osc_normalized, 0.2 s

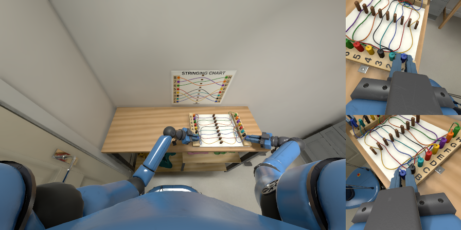R 453 -524 869, 46 68 -57, 83 -56 -1, 14. L 455 -165 871, 12 -81 -58, -99 -14 0, 14. Base. Camera 105 -1 1597, 60 -1 -80, -1 -100 0

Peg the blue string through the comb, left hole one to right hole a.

[-0.001, 0.000, -0.030, -0.005, 0.000, 0.001, 1.00, -0.002, 0.001, -0.030, 0.000, 0.000, 0.000, 1.00, 0.000, 0.000, 0.000]
